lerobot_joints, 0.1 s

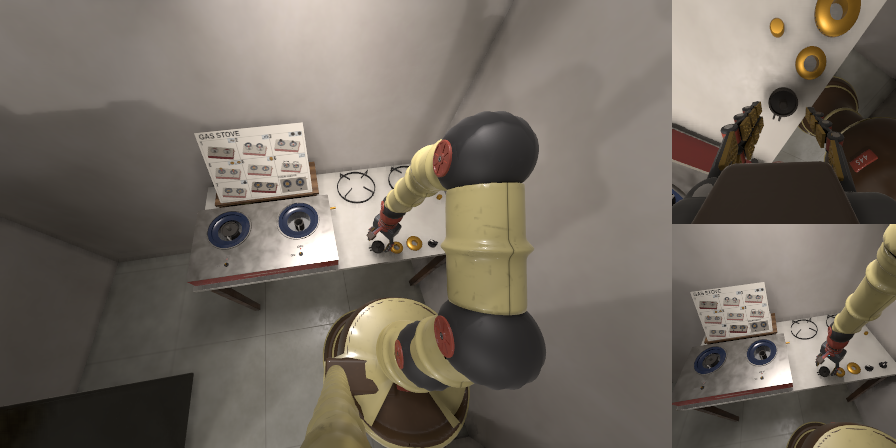R joints -3 6 44 110 0 19 50, 434 18 90, 0 0 -100, -73 -68 0, 71. Torso joints 243. Base. Camera 42 193 956, 48 1 -88, 3 -100 0
{"j1.pos": -2.5, "j2.pos": 6.4, "j3.pos": 44.5, "j4.pos": 109.9, "j5.pos": -0.4, "j6.pos": 19.0, "j7.pos": 50.3, "grip.pos": 53, "t1.pos": 243.1, "forward.pos": 0.0, "left.pos": 0.0, "turn_left.pos": 0.0}

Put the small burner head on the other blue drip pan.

{"j1.pos": -2.4, "j2.pos": 6.8, "j3.pos": 44.7, "j4.pos": 109.5, "j5.pos": -0.5, "j6.pos": 18.7, "j7.pos": 50.2, "grip.pos": 53, "t1.pos": 243.1, "forward.pos": -0.1, "left.pos": 0.2, "turn_left.pos": 0.0}
